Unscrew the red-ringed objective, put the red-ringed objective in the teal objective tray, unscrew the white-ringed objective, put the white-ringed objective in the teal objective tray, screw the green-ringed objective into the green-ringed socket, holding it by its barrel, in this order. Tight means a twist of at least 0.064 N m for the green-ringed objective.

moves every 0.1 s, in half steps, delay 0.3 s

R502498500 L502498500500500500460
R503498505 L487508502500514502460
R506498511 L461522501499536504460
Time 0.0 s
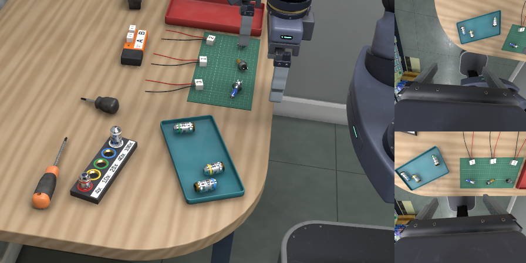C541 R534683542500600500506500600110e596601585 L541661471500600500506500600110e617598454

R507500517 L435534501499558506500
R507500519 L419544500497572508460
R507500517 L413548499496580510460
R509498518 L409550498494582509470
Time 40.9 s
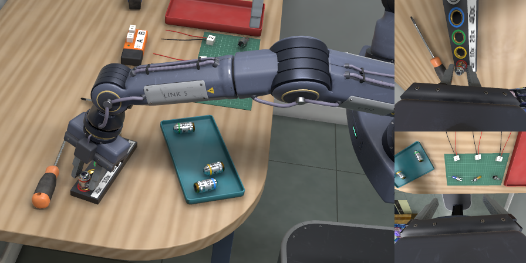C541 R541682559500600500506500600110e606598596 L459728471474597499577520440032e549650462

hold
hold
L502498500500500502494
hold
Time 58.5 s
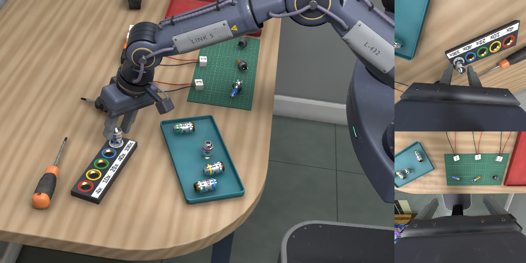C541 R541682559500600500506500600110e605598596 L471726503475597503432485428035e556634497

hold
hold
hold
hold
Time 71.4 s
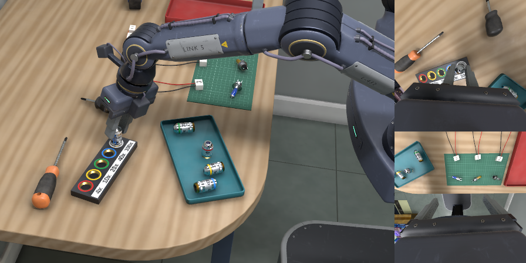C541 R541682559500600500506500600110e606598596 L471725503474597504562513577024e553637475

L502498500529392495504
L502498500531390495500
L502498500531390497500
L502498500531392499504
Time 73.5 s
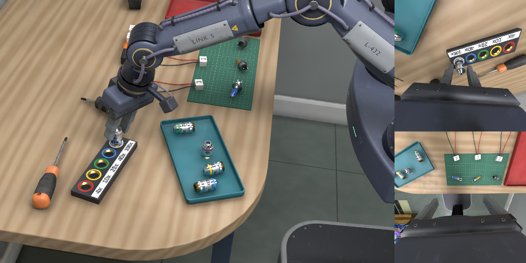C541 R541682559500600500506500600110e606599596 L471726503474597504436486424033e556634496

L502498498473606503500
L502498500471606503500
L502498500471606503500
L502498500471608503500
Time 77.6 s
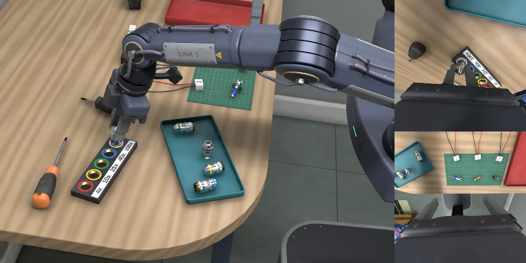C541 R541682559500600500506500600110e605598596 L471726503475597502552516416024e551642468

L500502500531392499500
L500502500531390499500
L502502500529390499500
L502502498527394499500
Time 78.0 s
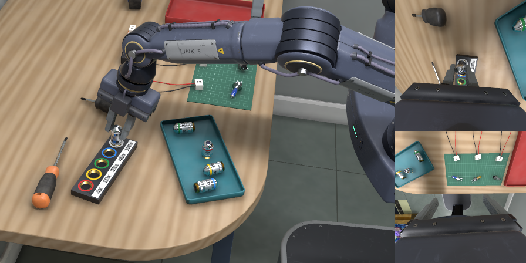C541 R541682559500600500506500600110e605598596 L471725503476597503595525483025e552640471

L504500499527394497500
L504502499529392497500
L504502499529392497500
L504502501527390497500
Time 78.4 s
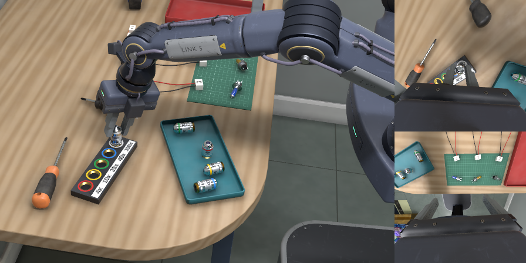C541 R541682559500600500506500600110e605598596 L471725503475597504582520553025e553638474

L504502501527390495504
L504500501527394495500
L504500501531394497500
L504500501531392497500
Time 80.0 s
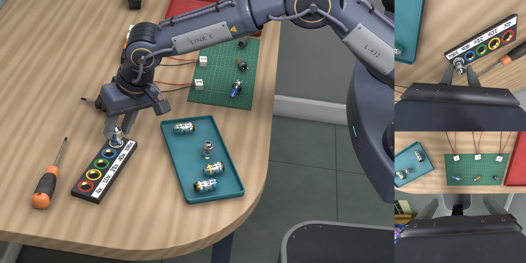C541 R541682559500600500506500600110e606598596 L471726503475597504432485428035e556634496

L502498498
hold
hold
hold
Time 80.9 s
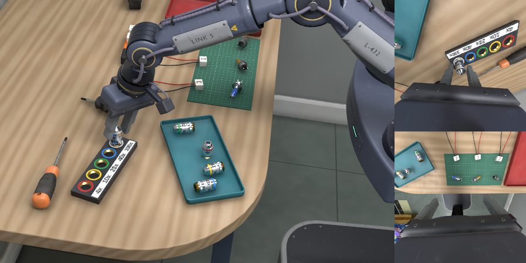C541 R541682559500600500506500600110e606598596 L471726503475597503422481441033e556634496

L502498498473606505500
L502498498471606503500
L500498500471608503500
L500498500471608503500
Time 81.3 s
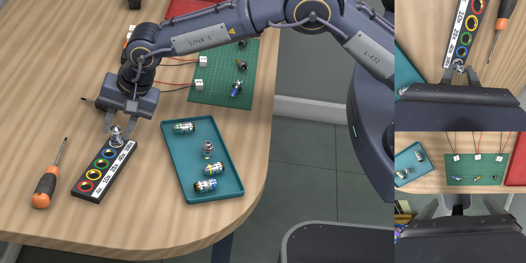C541 R541682559500600500506500600110e606598596 L471726503474597503408474530033e555633488

L502498500471608503500
L504498501473608503500
L502498500473606503500
L502500500471606505500
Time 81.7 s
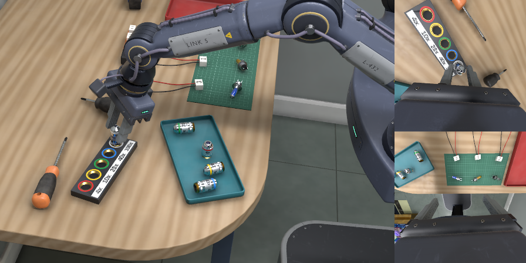C541 R541682559500600500506500600110e606598596 L471726503475597503461487591033e554634483

L502500500471608505500e493514470
L502498500471610503500
L502498498471608503500
L504500501473606503500
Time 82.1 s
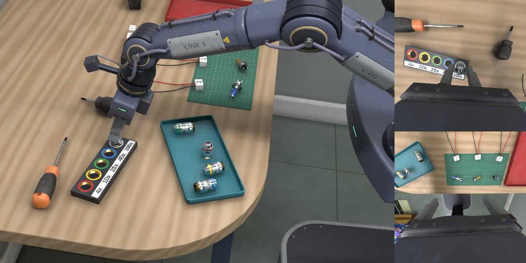C541 R541682559500600500506500600110e606598596 L471726503474597503538507592033e553636477

L504498501473606503500
L502498500471608505500
L500498500471608505500
L502500500471608503500
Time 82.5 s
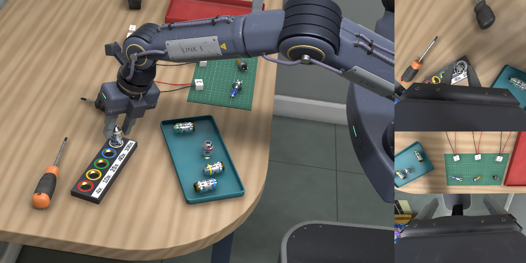C541 R541682559500600500506500600110e606598596 L471726503475597504592522533033e553638472

L502498498473606503500
L502498500473606505500
L502498500471608505500
L502500500471608503500
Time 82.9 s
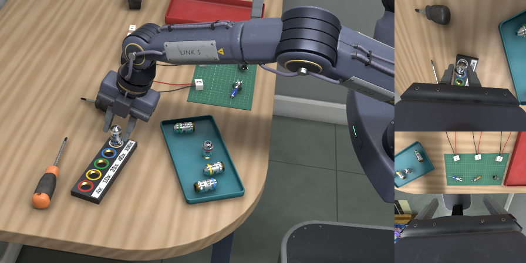C541 R541682559500600500506500600110e606598596 L471726503475597504585524453033e552641468

L502498500471608503500
L502498498473608505500
L502498500473602505494
L502498500483566503500
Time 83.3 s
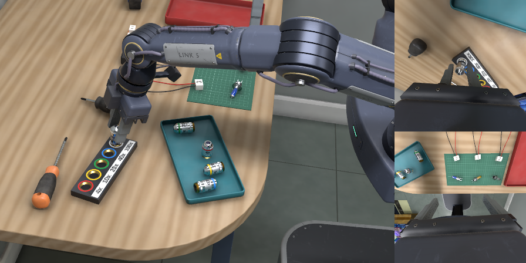C541 R541682559500600500506500600110e606598596 L471726503475597503523509403033e551644466

L502498500494524501500
L502498500498506500500
L502498500500502500494
hold
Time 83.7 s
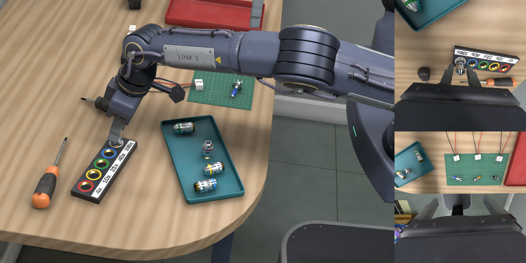C541 R541682559500600500506500600110e606598596 L471726503474597504473496404029e551645464

L502498500500498500494
hold
hold
L502498500510456500500e500502502
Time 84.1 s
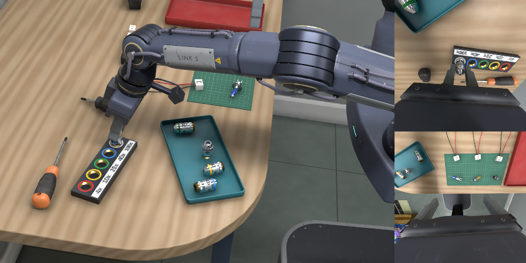C541 R541682559500600500506500600110e606598596 L471726503475597504472497404023e551645464

L502498500523412498500
L502498500529394497500
L502498500531392497500
L502498500531394497500
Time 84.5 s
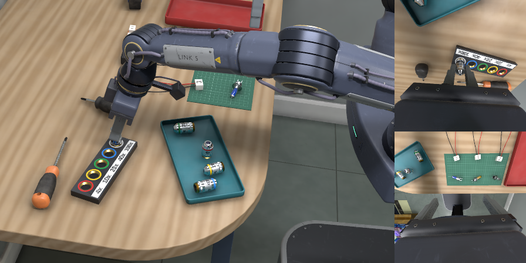C541 R541682559500600500506500600110e606598596 L471726503474597502504504400023e551644465

L502498500531390497500
L502500500531392497504
L500502500531392499500
L500502500531394499500
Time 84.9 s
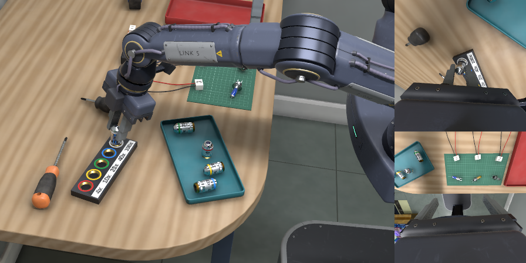C541 R541682559500600500506500600110e606598596 L471725503475597502575520437025e552642468

L500502500531392499500
L502502500529392499500
L502502498527392499500
L504500499527392499500
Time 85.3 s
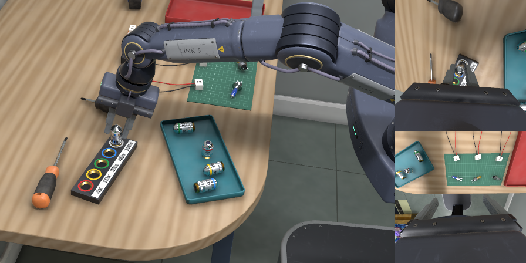C541 R541682559500600500506500600110e606598596 L471725503476597504596524515025e552639472

L504502499527392497500
L504502499529392497500e501496516
L504502501529392497504
L504502501527394495500
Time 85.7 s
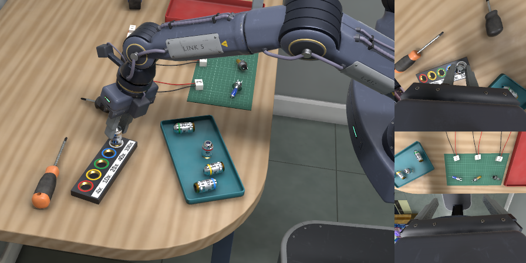C541 R541682559500600500506500600110e606598596 L471725503474597504554511583024e553636476

L504500501527394495504
L504500501531392497500
L502500500531394497500
L502500500531394497504
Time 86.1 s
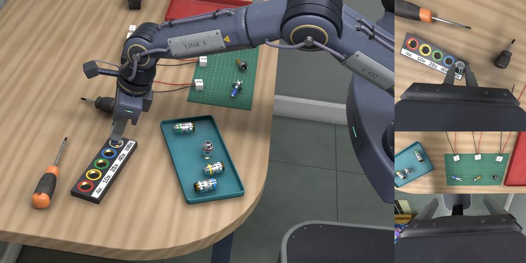C541 R541682559500600500506500600110e606599596 L471726503474597502477492597023e554635482

L502502500531392499500
L500502500533392500500
L500502500533392500504
L500502500531394499500
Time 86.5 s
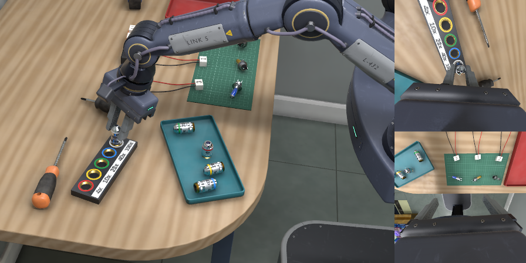C541 R541682559500600500506500600110e606599596 L471725503475597502420479556025e555634486

L500502500529392499500
L502502500529390499500
L502502500525400498510
L504500499516434499507
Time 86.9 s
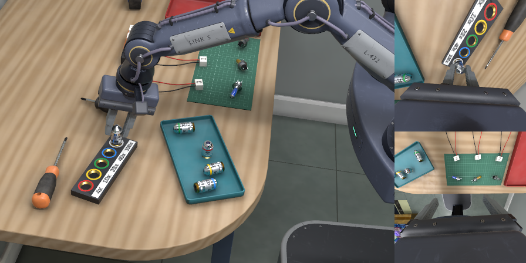C541 R541682559500600500506500600110e606599596 L471725503476597504408478466025e555634492

L502498500506474501500
L502498500
hold
hold
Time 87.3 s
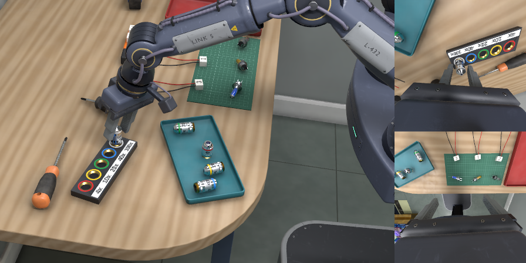C541 R541682559500600500506500600110e606599596 L471726503475597504436486424035e556634496

hold
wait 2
L502498498487544502500
L502498498477588504500
L502498498473604503500
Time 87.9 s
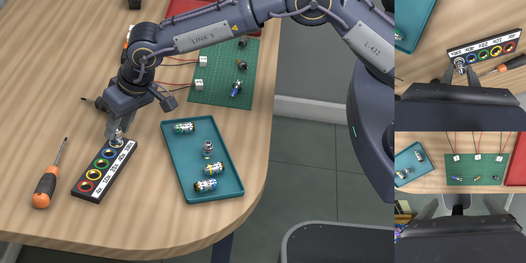C541 R541682559500600500506500600110e606599596 L471726503475597503436486424032e556634497

L500498498471608503500
L500498500471606503500e492504466
L502498500471608503500
L502498500473606503500
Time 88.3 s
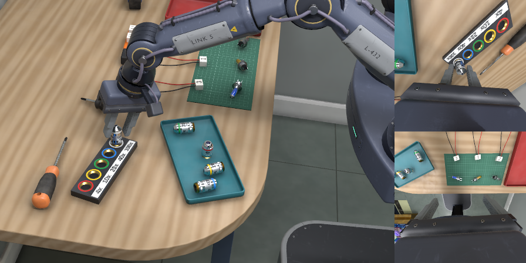C541 R541682559500600500506500600110e606599596 L471726503474597503406476478032e556633492

L502500500473608503500
L502498498473606505500
L502498498473606505500
L504498501471606503500
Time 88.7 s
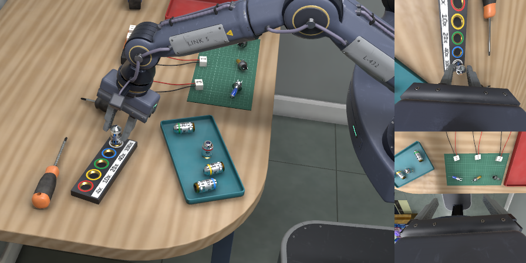C541 R541682559500600500506500600110e605598596 L471726503475597503416476549032e555634486

L502498500471606503500
L502498500471606503500
L502500500473606503500
L502500500473606503500
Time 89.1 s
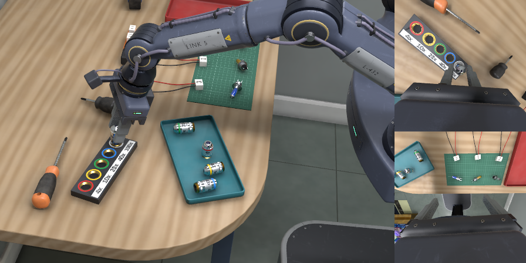C541 R541682559500600500506500600110e606598596 L471726503474597503489493599032e554635479

L502498500471606505500
L502498500471606505500
L502498500471608503500
L502500500473606503500
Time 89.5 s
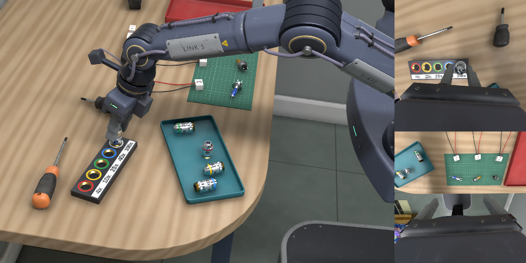C541 R541682559500600500506500600110e606598596 L471726503475597504563513577032e553637475

L502498500473606503500
L502498498473606505500
L502498500471608505500
L502498500471606505500
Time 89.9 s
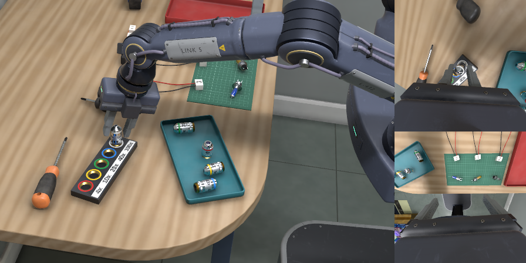C541 R541682559500600500506500600110e606598596 L471726503475597504597525505032e552640470

L502498500473604503500
L502500498471608503500e495522481
L502498500471610505500
L502498500473606505500
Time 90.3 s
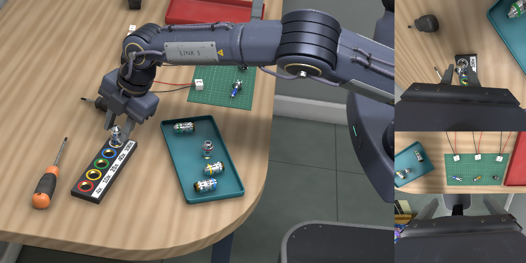C541 R541682559500600500506500600110e606598596 L471726503474597504569521430032e552642467

L502498500473600503494
L502500500484564501500
L502498500494526501500
hold
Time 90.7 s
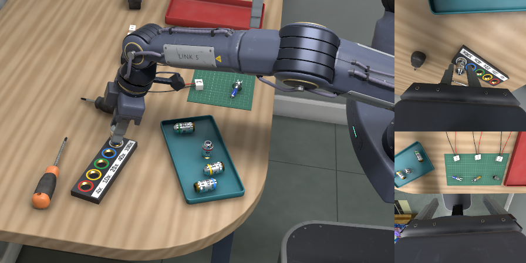C541 R541682559500600500506500600110e606598596 L471726503474597503496503400032e551645464

L502498500500502500494
hold
L502498500500500500494
hold
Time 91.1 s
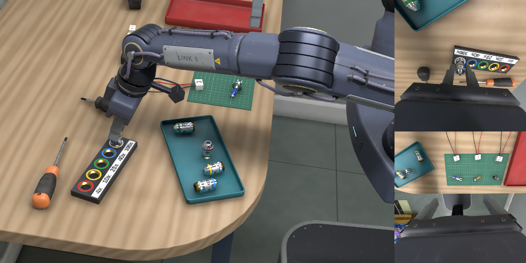C541 R541682559500600500506500600110e606598596 L471726503475597504476497403023e551646463

hold
L502498500510456500500
L502498500523410498500
L502498500529394497500
L502498500531394497500
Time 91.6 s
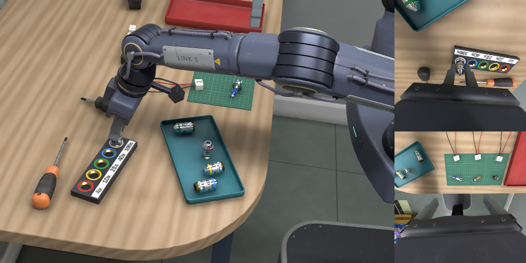C541 R541682559500600500506500600110e606598596 L471726503475597504487500401022e551645464

L502498500531394497500
L502498500531390497504e501496506
L500500500531394499500
L500502500531392499500
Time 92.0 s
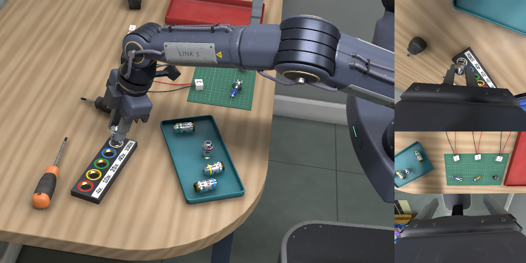C541 R541682559500600500506500600110e606598596 L471726503475597502562518424024e551642468

L500502500531394499500
L500502500529394499504
L500502498529394499500
L502502498527394499500
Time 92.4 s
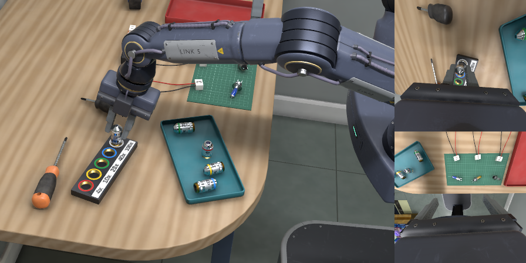C541 R541682559500600500506500600110e605598596 L471725503476597504597524497025e552640470

L500500498527394499500
L498498498525402498504
L501496496516436501500
L502492498504478501500
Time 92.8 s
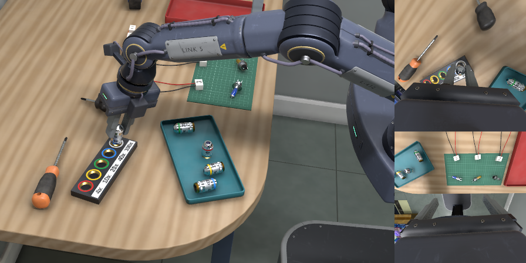C541 R541682559500600500506500600110e606598596 L471726503475597504569515570023e553638474

L502488500500496500500
L503488505
L505492505
hold
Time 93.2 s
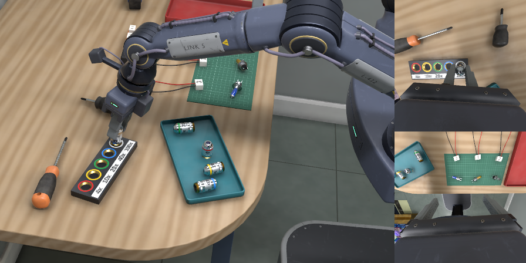C541 R541682559500600500506500600110e606598596 L471725503474597504546509588023e554636476

hold
hold
L502474500
L509454497
L535456484500500498500
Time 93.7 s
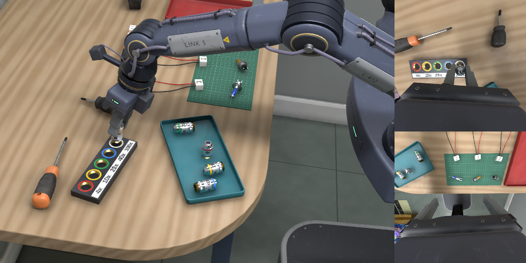C541 R541682559500600500506500600110e606598596 L471724504474597504546509588023e554635476

L566472469503500496500
L584486460505500495500
L588496459505500493500
L588502461503500492500
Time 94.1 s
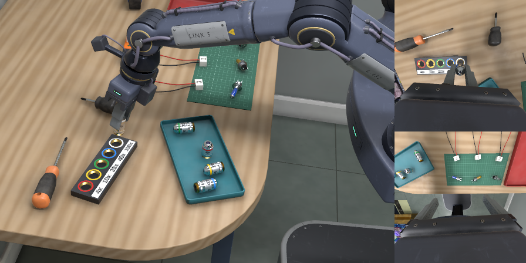C541 R541682559500600500506500600110e606598596 L474717502475597504546509588023e557630474

L588504459503500494500
L586504460503500494500
L580506463503500494500
L555516475503500494500
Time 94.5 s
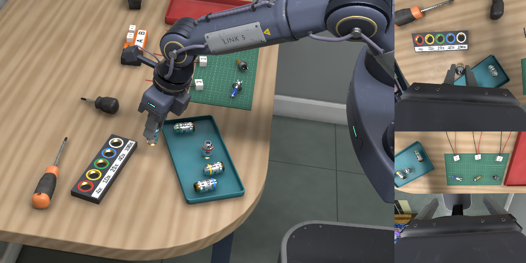C541 R541682559500600500506500600110e606598596 L492716494479597507546504589023e568619465

L535524486
L515516495
L506504499
hold
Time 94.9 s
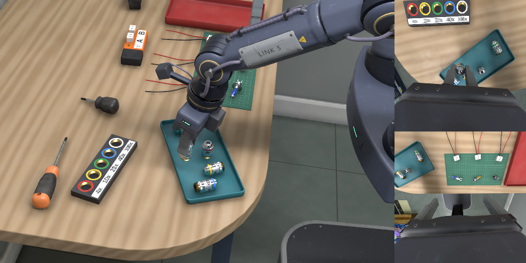C541 R541682559500600500506500600110e605598596 L509719486482598509546500589023e577614458

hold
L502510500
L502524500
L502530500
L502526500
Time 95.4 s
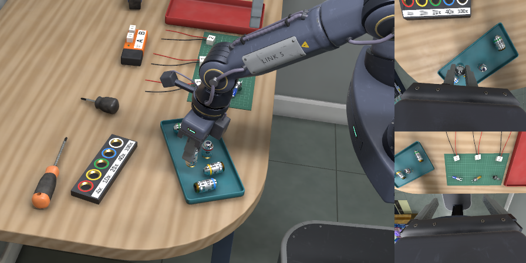C541 R541682559500600500506500600110e605598596 L510721485483598509546500589023e576614458

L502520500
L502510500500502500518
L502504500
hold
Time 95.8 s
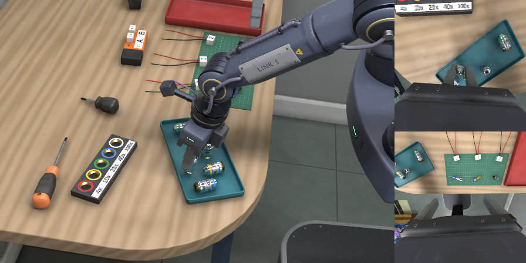C541 R541682559500600500506500600110e605598596 L510727485483598509546500589023e574616458

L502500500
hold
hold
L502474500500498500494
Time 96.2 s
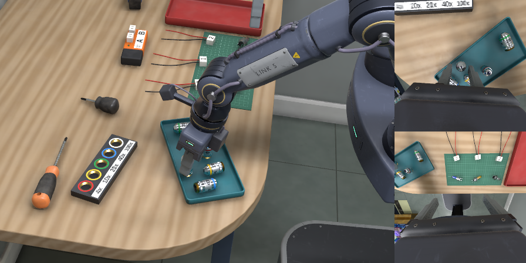C541 R541682559500600500506500600110e605598596 L510728485483598509547500588041e573617458

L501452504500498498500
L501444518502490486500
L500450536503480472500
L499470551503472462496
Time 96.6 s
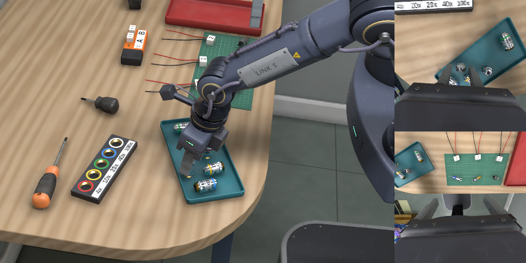C541 R541682559500600500506500600110e605598596 L510725485483598509546499589041e575615458

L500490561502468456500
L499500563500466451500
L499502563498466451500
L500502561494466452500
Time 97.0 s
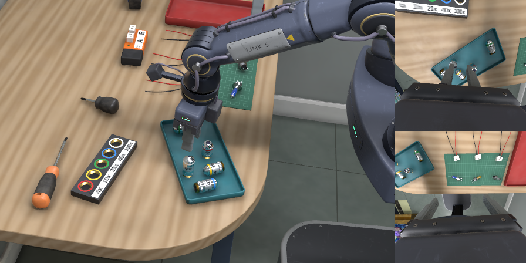C541 R541682559500600500506500600110e605598596 L509717492499599510534491594030e572616462

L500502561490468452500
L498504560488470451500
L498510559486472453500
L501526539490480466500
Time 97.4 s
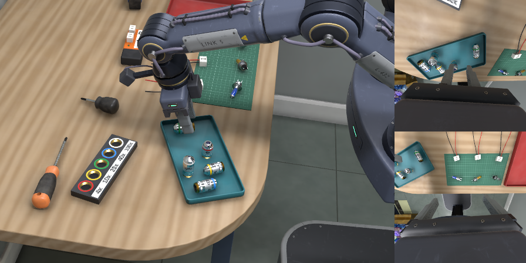C541 R541682559500600500506500600110e606598596 L509717507535593512501487599030e554634477

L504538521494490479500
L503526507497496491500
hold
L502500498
